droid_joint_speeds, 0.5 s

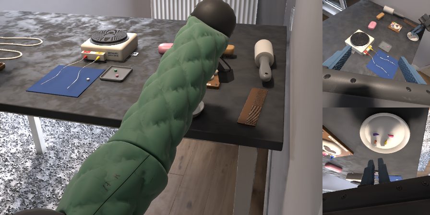R joints 58 12 -52 72 -101 86 94, 884 94 60, -12 56 -82, -77 -58 -28, 10. L joints 39 100 -44 139 48 -37 -130, 605 438 270, 81 -16 -56, -25 -97 -8, 110. Torso joints 599. Camera 569 -604 444, 32 80 -51, 92 -39 -4

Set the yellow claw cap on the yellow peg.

[-0.12, -0.04, 0.19, -0.19, 0.30, 0.11, 0.36, 0.91, 0.00, 0.00, 0.00, 0.00, -0.01, 0.00, 0.00, 0.00, 0.002]
